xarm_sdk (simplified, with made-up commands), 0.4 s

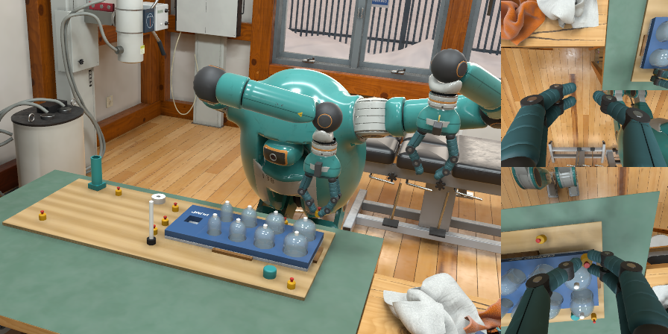R 379 176 92, 0 1 -100, 0 100 1, 7, tips 0 -12 145, 12 12 146, -12 12 146. L 372 419 243, 1 0 -100, 0 -100 0, 24, tips 0 21 146, 12 -20 147, -12 -20 147. Base. Camera 1638 483 690, -87 -34 -36, -39 92 6
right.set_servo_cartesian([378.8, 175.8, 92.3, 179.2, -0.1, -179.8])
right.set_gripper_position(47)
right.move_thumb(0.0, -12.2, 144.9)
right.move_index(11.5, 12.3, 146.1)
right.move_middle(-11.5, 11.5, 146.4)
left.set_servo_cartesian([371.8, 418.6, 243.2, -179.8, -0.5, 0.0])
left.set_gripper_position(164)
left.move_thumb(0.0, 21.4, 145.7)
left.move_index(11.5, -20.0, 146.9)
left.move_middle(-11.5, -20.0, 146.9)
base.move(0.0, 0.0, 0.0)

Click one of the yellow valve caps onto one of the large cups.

right.set_servo_cartesian([423.9, 157.9, 118.6, 177.4, 0.0, -179.8])
right.set_gripper_position(0)
right.move_thumb(0.0, -5.6, 142.5)
right.move_index(11.5, 7.5, 144.1)
right.move_middle(-11.5, 6.5, 144.4)
left.set_servo_cartesian([372.0, 418.5, 243.2, -179.8, -0.4, 0.0])
left.set_gripper_position(168)
left.move_thumb(0.0, 21.3, 145.8)
left.move_index(11.5, -20.4, 147.0)
left.move_middle(-11.5, -20.4, 147.0)
